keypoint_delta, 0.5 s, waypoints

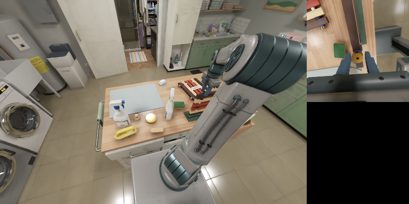R 333 450 494, 0 100 -1, 17 -1 -98, 32. Base. Head -14 48. Camera 726, 0 74 67, 100 0 0

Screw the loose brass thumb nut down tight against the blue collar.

R499500500467500480534500522
